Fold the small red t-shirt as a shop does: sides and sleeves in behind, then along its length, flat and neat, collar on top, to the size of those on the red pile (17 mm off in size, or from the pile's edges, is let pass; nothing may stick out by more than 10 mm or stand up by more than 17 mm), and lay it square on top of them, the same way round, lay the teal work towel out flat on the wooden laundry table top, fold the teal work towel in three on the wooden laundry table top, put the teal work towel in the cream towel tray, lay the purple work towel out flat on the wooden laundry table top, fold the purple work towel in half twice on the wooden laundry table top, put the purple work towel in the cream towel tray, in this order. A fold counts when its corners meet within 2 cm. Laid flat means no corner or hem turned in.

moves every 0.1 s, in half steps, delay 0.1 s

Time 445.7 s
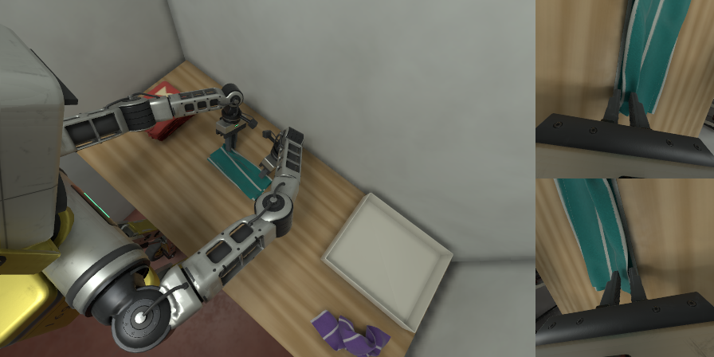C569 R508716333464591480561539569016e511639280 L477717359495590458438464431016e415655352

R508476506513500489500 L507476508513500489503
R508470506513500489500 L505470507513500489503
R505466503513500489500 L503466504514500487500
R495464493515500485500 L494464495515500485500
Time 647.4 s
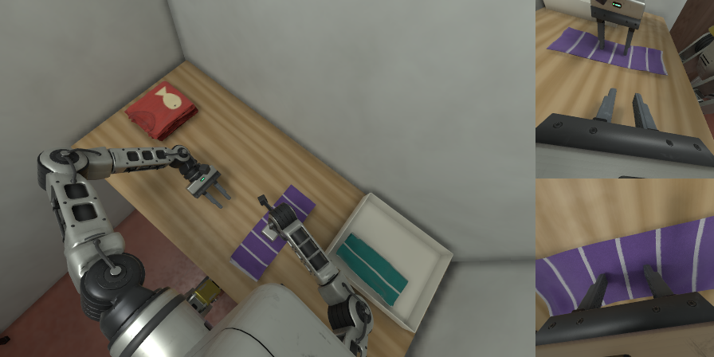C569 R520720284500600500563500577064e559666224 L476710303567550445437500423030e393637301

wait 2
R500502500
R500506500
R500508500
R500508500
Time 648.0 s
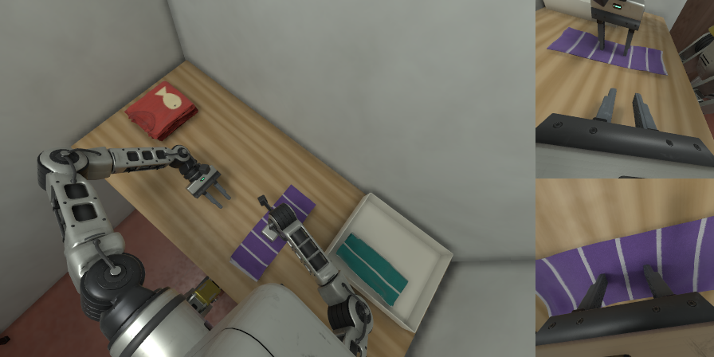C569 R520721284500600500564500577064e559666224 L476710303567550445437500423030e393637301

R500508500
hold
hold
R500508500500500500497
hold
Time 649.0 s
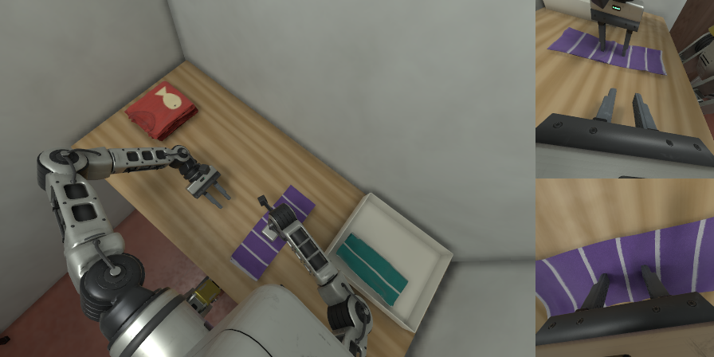C569 R520722284500600500563500577057e559666224 L476710303567550445437500423030e393637301

hold
R501508498500500500497
hold
R501506498500500500497
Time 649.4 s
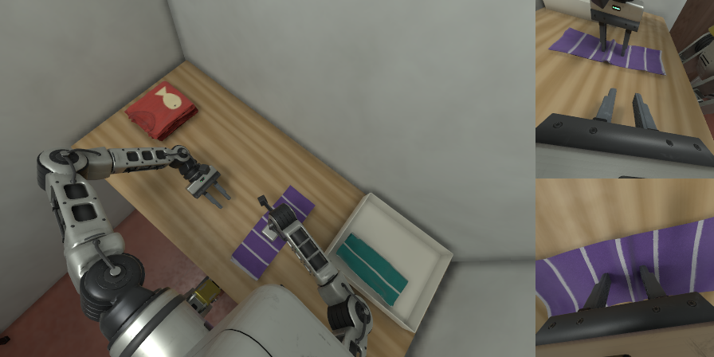C569 R519722284500600501563500577052e559666223 L476710303567550445437500423030e393637301

R501508498
R501508498498500499497
hold
R501508498500500500497
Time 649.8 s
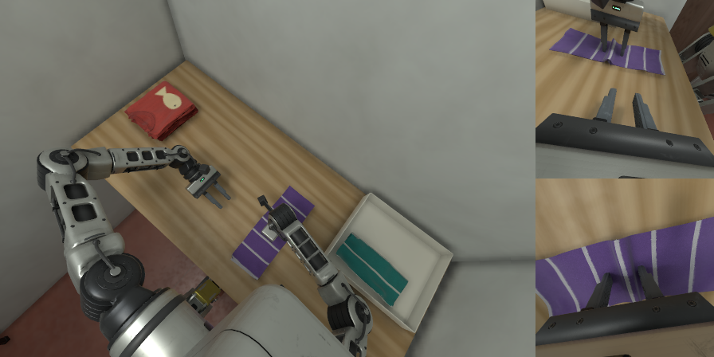C569 R519722284500600500563500577046e559666224 L476710303567550445437500423030e393637301

hold
R501508498500500500497
hold
R503506499498502499497
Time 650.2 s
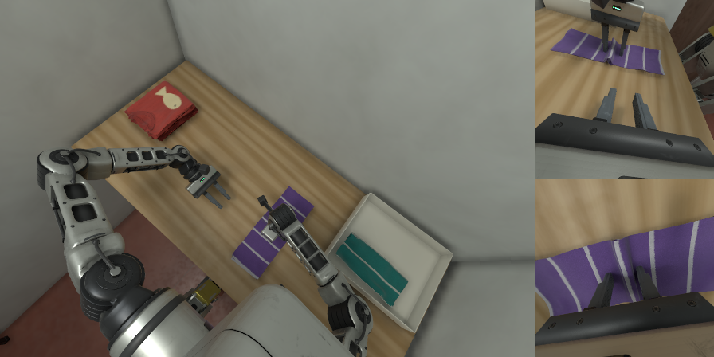C569 R519722284500600501563500577041e559666223 L476710303567550445437500423030e393637301

hold
R501508498500500500497
R501508498
R501508498498500499497
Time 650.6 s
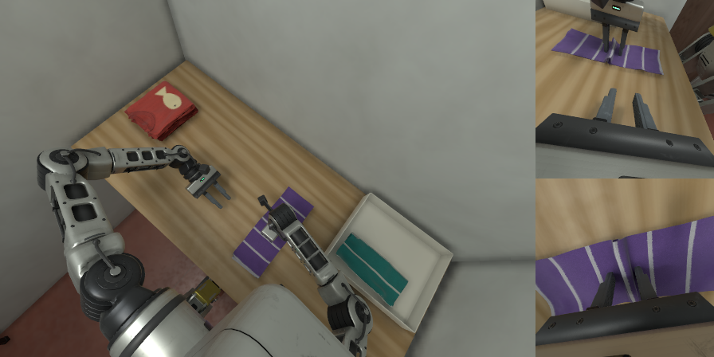C569 R519722284500600501564500577035e559666223 L476710303567550445437500423030e393637301

R501508498498500499500
R501508498500500500497
hold
R501508498498500499497
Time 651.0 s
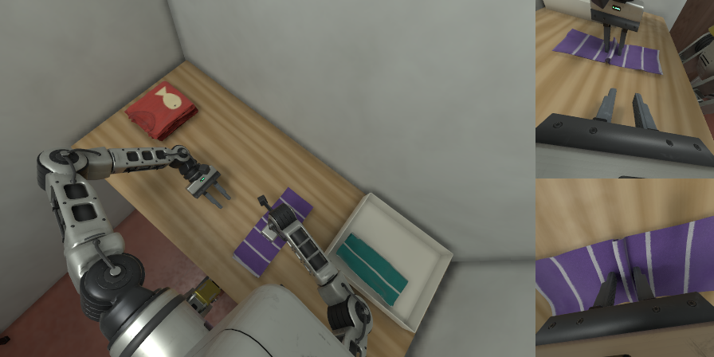C569 R519722284500600501564500577030e559666224 L476710303567550445437500423030e393637301

hold
R501508498500500500496
hold
R501506498500500500495
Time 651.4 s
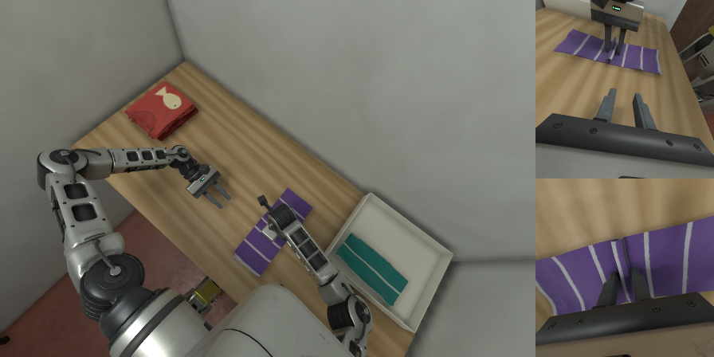C569 R519722284500600501564500577024e559666224 L476710303567550445437500423030e393637301

hold
R503508499498500499497
hold
R501506498500500500495
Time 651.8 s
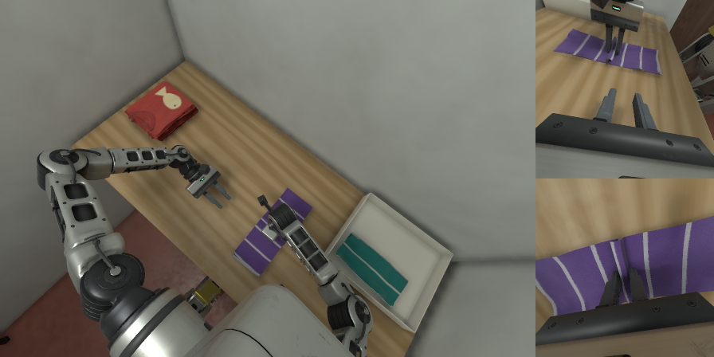C569 R519722284500600501564500577018e559666224 L476710303567550445437500423030e393637301

hold
R499506497498500499496
hold
R499508497500500500496
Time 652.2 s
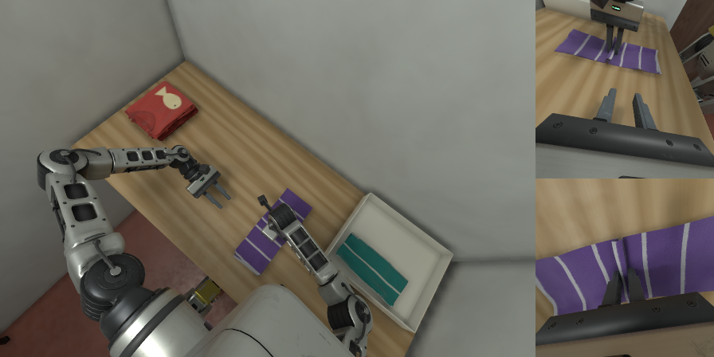C569 R520722284500600500564499577013e559666224 L476710303567550445437500423030e393637301

hold
hold
hold
hold
R499506497
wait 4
R499504497497500501490
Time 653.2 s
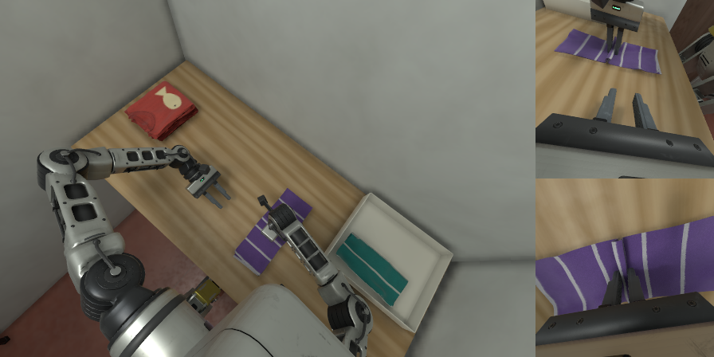C569 R520722284500600501564499577012e559666224 L476710303567550445437500423030e393637301

R499502497
R501502498500500500495
R499502497500500500500
hold
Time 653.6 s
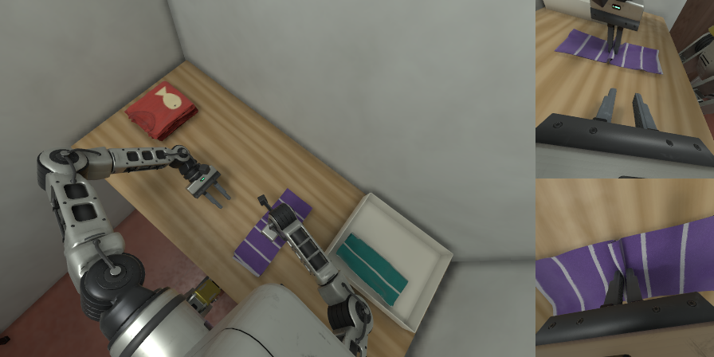C569 R520721284500600501564499577008e559666224 L476710303567550445437500423030e393637301

hold
R501504498
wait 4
R501496498
R501488498
R500480500497500501500
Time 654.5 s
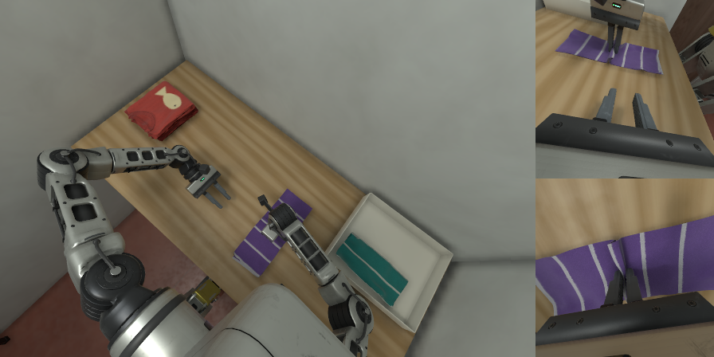C569 R520720284500600501564499577008e560666224 L476710303567550445437500423030e393637301

R500474500
R498470499
R500468500
R502466501
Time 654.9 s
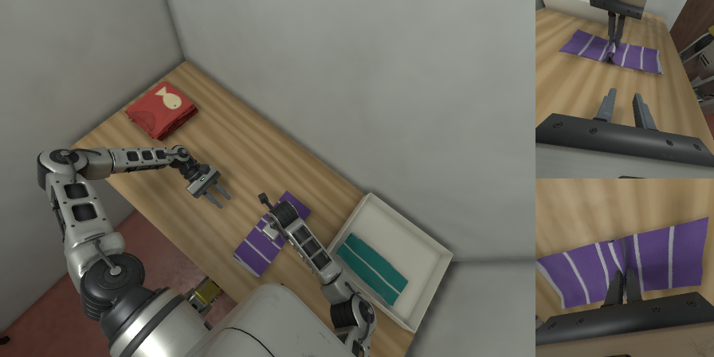C569 R519715284500600500564500577008e560664225 L476710303567550445437500423030e393637301

R502464501
R502460501501500498500
R504460502
R504458500
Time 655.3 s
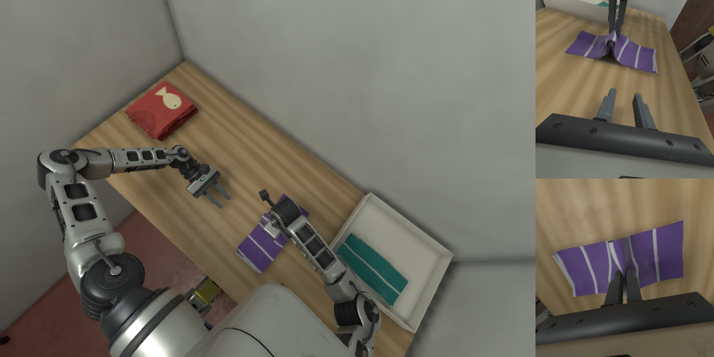C569 R520706284501600500564500577008e562661226 L476710303567550445437500423030e393637301

R504456502
R505456503501500498500e515464510
R508456506e520450513
R513454509503500499500e519448510
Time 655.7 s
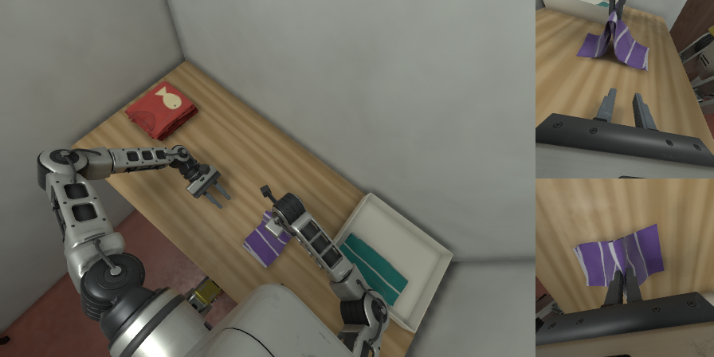C569 R521698284501600501564499577008e564655228 L476710303567550445437500423030e393637301

R518452514504500497500e514456507
R521456516e511456508
R522460518502500496500e512454507
R525466522504500497500e509464505
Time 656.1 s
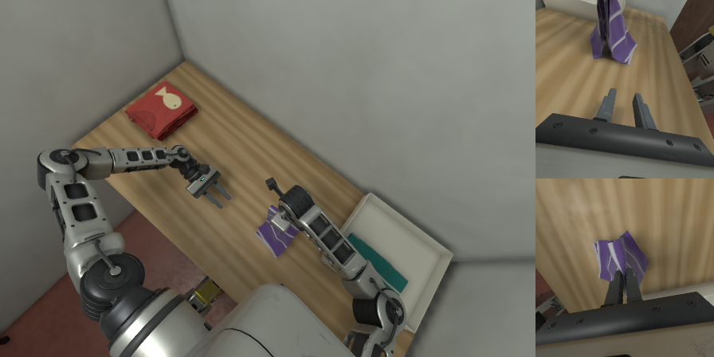C569 R525687287503600503563496577008e567645230 L476710303567550445437500423030e393637301

R525474522504500497500
R526480523505500496500
R525482525505500496500
R527484526505500496500
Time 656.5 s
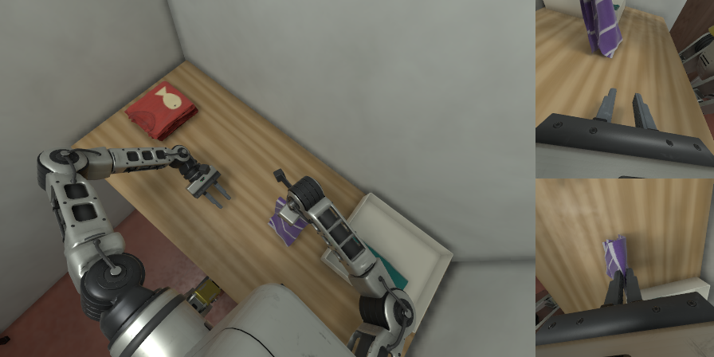C569 R530681292506600506563492577008e569639231 L476710303567550445437500423030e393637301

R527488526504500497500
R527490526504500497500
R527490526506500497500
R526492523
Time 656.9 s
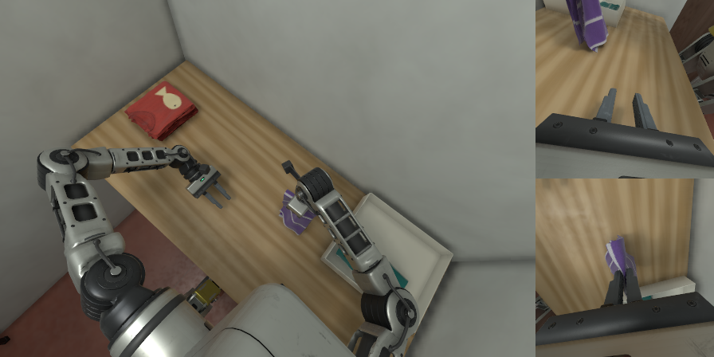C569 R536679297507599508563489577008e568636232 L476710303567550445437500423030e393637301

R526496523504500497500
R524496524504500497500
R523498521504500497500
R520498517504500497500
